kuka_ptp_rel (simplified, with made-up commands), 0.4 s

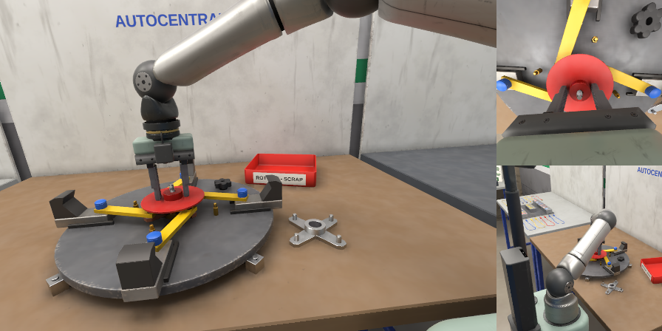R joints -20 61 49 72 -46 67 -117, 489 459 85, 0 0 -100, 14 -99 0, 47. Torso joints 554. Camera -4 332 287, 95 -8 -30, -9 -99 -5

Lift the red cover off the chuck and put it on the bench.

PTP_REL {A1 0.29, A2 -0.72, A3 0.24, A4 0.36, A5 0.23, A6 0.08, A7 -0.01}
GRIP(28.9)
